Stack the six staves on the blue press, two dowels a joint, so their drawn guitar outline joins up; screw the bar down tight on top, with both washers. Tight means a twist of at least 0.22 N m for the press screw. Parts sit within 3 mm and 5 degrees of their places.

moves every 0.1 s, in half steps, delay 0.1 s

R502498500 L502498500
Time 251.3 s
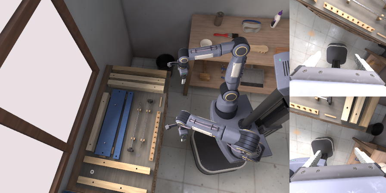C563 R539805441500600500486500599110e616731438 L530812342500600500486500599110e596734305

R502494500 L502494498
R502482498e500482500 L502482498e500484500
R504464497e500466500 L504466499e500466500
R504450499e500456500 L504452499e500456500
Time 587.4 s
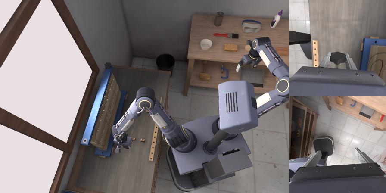C563 R641782435500600500597500526110e647709358 L439834324504598480403509524045e485718358

L491398493478508513500e589484535
L489396493478510513500e584494539
L485392494478510513500e578500540
L483390494476512513500e571506537
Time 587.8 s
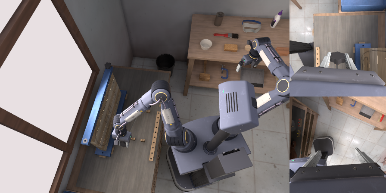C563 R641782435500600500597500526110e647709358 L437813323492593465404503529045e503714364

L481386492476512513500e563510534
L479386493475514511500e552512527
L475384493475514511500e543510521
L471382494476516513500e536508515
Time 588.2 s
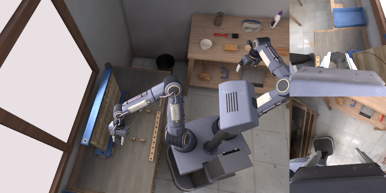C563 R641782435500600500597500526110e647709358 L433789322480584450407500538045e517716371

L471382492476516513500e528506512
L471380492476516513500e523506507
L471378494476516513500e519504504
L471380496478516513500e514500500
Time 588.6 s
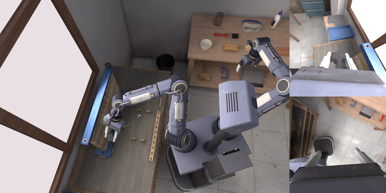C563 R641782435500600500597500526110e647709358 L427764321466571439413500549045e524718374

L469380496478516515500e508498497
L467380496480516515500e503496494
L469378496480514517500e499494492
L467378496480512517500e492492489
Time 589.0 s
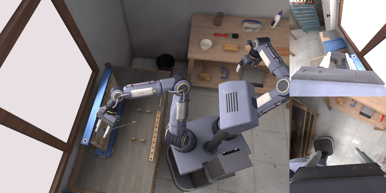C563 R641782435500600500597500526110e647709358 L421739321452557433419500559045e525717373

L467380496480512517500e488492485
L467378494482512515500
L467378494484512514500
L465378496484512516500
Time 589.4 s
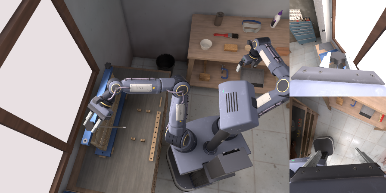C563 R641782435500600500597500525110e647709358 L414714321440541431424500566045e523715370

L466382498482512518500
L460388499482512518500
L451394498484510516500
L439416496486508516500
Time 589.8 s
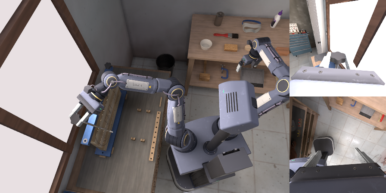C563 R641782435500600500597500526110e647709358 L406689321431525433430500572045e515713365

L429442495488506516500
L429464497489504511500
L437480496493502509500
L451494496495502507500
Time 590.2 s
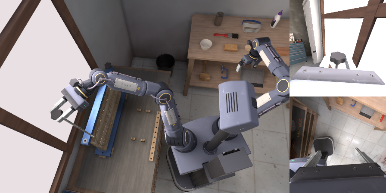C563 R641782435500600500597500526110e647709358 L392676321426512434433500574045e500713360

L466502498497500504500
L484508498498500502500
L498514498
L504512497
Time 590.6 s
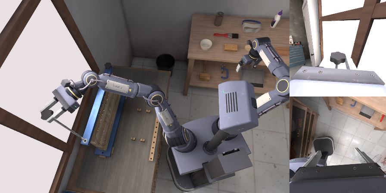C563 R641782435500600500597500526110e647709358 L384676321426507433433500574045e492716359

L504510497
L502508498
L502506498498500500500
hold
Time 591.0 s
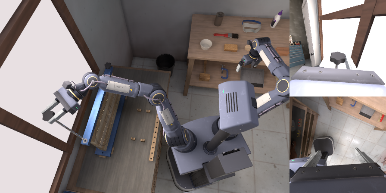C563 R641782435500600500597500526110e647709358 L384679321426508433433500574045e494716361

hold
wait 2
L502498498
hold
hold
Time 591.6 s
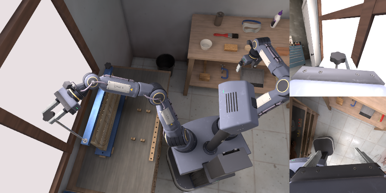C563 R641782435500600500597500526110e647709358 L384679321426507433433500574045e495716362

hold
hold
hold
L503498496
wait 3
L504500499
L504504501
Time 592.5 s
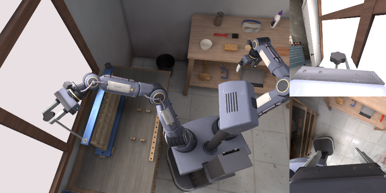C563 R641782435500600500597500526110e647709358 L384679320426507433433500574045e495716362

L502504500
L502504498
L502504498
L502504498
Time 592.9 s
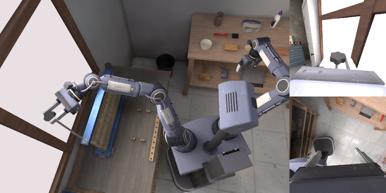C563 R641782435500600500597500526110e647709358 L385681321426507433433500574045e496716362

hold
hold
hold
L501498496
L501496496
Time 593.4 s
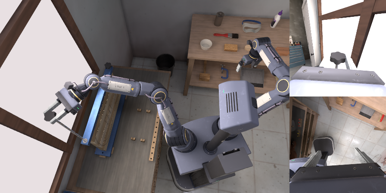C563 R641782435500600500597500526110e647709358 L385681321426507433433500575045e496716363

L500494498
hold
hold
L501498496
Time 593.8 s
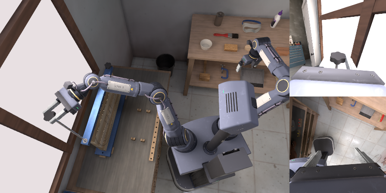C563 R641782435500600500597500526110e647709358 L384680321426507433433500574045e495716362

L501502496
L502504498
hold
L504500497
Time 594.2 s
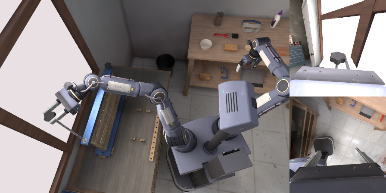C563 R641782435500600500597500526110e647709358 L384681321426507433433500575045e496716363

hold
hold
hold
L502500498
L502502498
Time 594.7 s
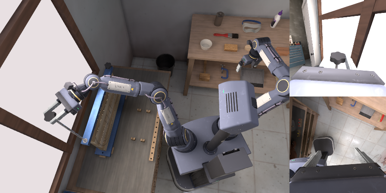C563 R641782435500600500597500526110e647709358 L384681321426507433433500575045e496716363

L501504496
L499506496
hold
hold
hold
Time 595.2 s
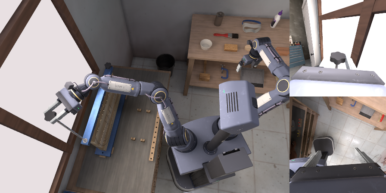C563 R641782435500600500597500526110e647709358 L385681321426506433433500575045e496716363

L499502494
L499496494
L501496496
hold
hold
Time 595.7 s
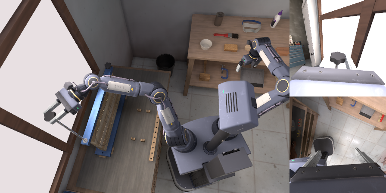C563 R641782435500600500597500526110e647709358 L384681321426507433433500574045e496716363

L504496497
L504500497
L503504496
hold
hold
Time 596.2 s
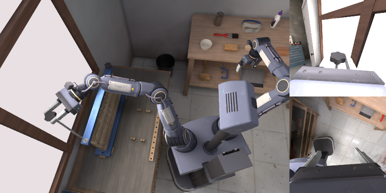C563 R641782435500600500597500526110e647709358 L385681321426507434433500575045e496716363

L499502496
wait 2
L499498496
L499496496
L499494496
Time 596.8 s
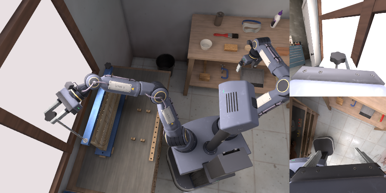C563 R641782435500600500597500526110e647709358 L385681321426507433433500575045e496716363

hold
L501496496
hold
L502502498
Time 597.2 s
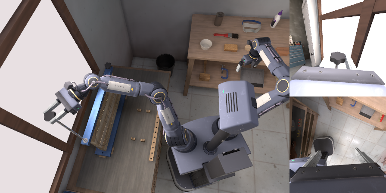C563 R641782435500600500597500526110e647709358 L384681321426507433433500574045e496716363

L502504498
L502504498
hold
hold
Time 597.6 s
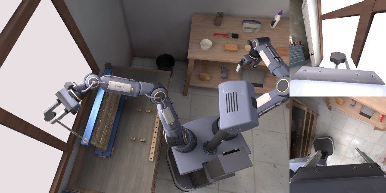C563 R641782435500600500597500526110e647709358 L385681321426507433433500575045e496716363

hold
L499498496
L501496496
L502494498
hold
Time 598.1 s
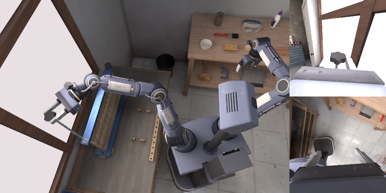C563 R641782435500600500597500526110e647709358 L384681321426507433433500574045e496716363

hold
hold
L502502498
L502504498
hold
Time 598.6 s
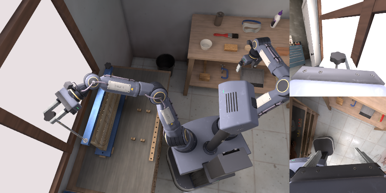C563 R641782435500600500597500526110e647709358 L384681321426507433433500574045e496716363

hold
L501502496
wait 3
L499498496
L499496496
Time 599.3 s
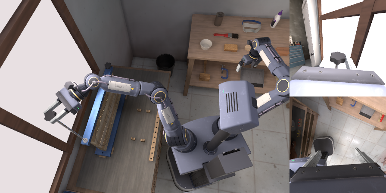C563 R641782435500600500597500526110e647709358 L385681322426507433433500575045e496716363

L501494494
L501494494
L501496494
hold
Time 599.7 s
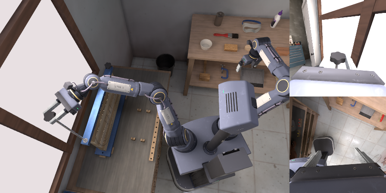C563 R641782435500600500597500526110e647709358 L384681321426507433433500574045e495716362

L502502498
L502504498
hold
L501502496
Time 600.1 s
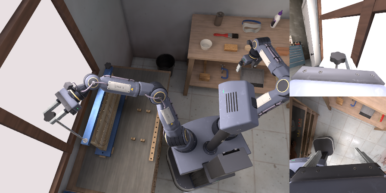C563 R641782435500600500597500526110e647709358 L384681321426507433433500575045e496716363

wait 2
L501498496
L501496496
hold
L503494496
hold
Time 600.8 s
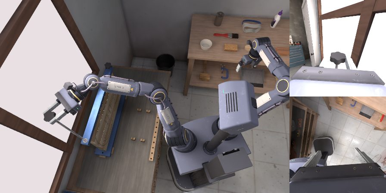C563 R641782435500600500597500526110e647709358 L384681321426507433433500574045e495716363

L504496497
L504502497
L504504497
L504502497
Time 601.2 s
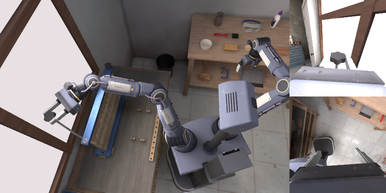C563 R641782435500600500597500526110e647709358 L384681321426507433433500574045e496716363

hold
L499502496
hold
hold
hold
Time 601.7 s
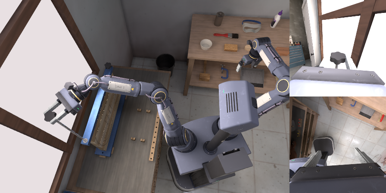C563 R641782435500600500597500526110e647709358 L385681321426507433433500575045e496716363

L501498496
L501496496
L502494498
L502494500
L502496500
hold
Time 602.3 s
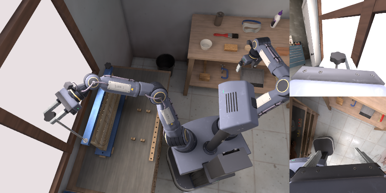C563 R641782435500600500597500526110e647709358 L385681321426507433433500574045e496716363

L502502498
L504504497
L504502497
hold
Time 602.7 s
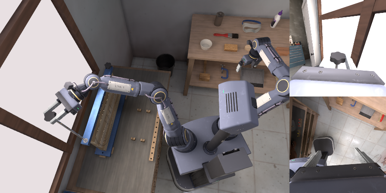C563 R641782435500600500597500526110e647709358 L385681321426507433433500575045e496716363

hold
L499498496
L499496496
L499494494
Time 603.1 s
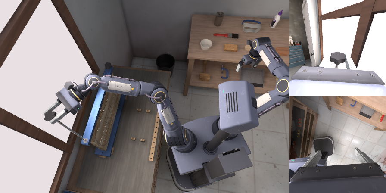C563 R641782435500600500597500526110e647709358 L385681321426507433433500574045e496716363

L499494492
hold
L501498496
L502502498
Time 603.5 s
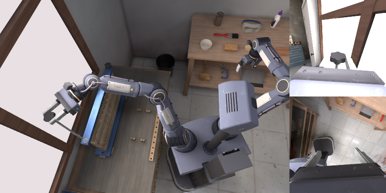C563 R641782435500600500597500526110e647709358 L384681321426507433433500574045e495716362

L502504498
L504502497
hold
hold
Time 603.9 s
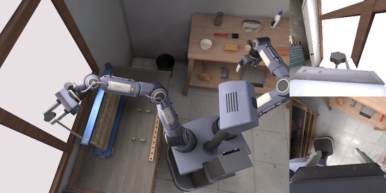C563 R641782435500600500597500526110e647709358 L384681321426507433433500575045e496716363

L499502496
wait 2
L501498496
L501496496
hold
L506494497
hold
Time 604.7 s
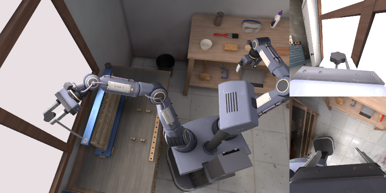C563 R641782435500600500597500526110e647709358 L384681321426507433433500574045e496716362

L504498497
L502502498
L502504498
hold
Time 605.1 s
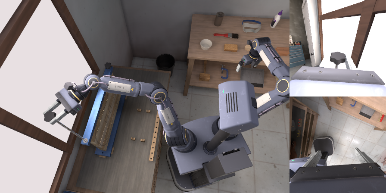C563 R641782435500600500597500526110e647709358 L384681321426507433433500574045e496716363

hold
hold
L499498496
L499496496
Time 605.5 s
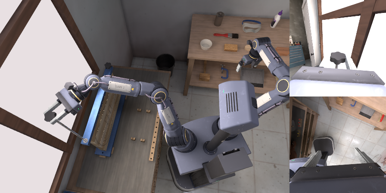C563 R641782435500600500597500526110e647709358 L385681321426507433433500575045e496716363

L500494498
hold
L502496498
L502498498
L502502498
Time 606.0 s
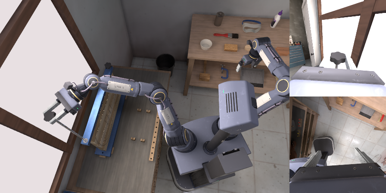C563 R641782435500600500597500526110e647709358 L384681321426507433433500574045e495716362

L502504498
L502502498
hold
hold
L499498496
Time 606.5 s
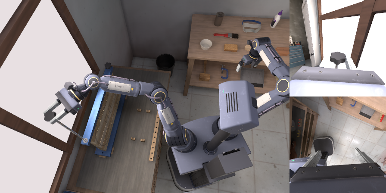C563 R641782435500600500597500526110e647709358 L384681321426507433433500575045e496716363

L499496496
L499494496
hold
hold
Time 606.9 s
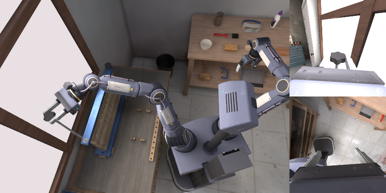C563 R641782435500600500597500526110e647709358 L384681321426507433433500574045e495716362

L501498496
L501502496
L502504498
L504502497
hold
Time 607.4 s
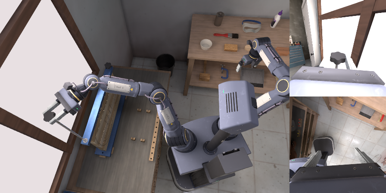C563 R641782435500600500597500526110e647709358 L384681321426507433433500575045e495716363

hold
hold
L499498496
L499496496
L501494496
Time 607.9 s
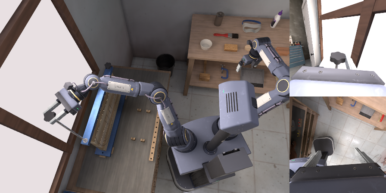C563 R641782435500600500597500526110e647709358 L384681321426507433433500575045e495716363

L505494493
hold
L503498496
L502502498
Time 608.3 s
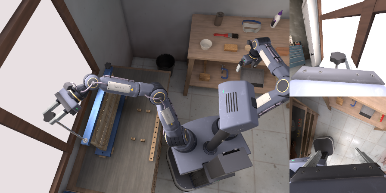C563 R641782435500600500597500526110e647709358 L384681320426507433433500574045e495716362

L502504498
L502506498
L499506496
hold
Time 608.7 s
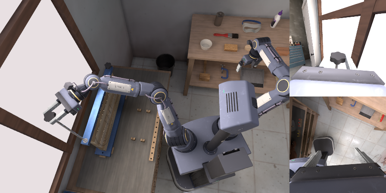C563 R641782435500600500597500526110e647709358 L385681321426506433433500575045e496716363

hold
L499500496
L499496496
L500494498
L502494500
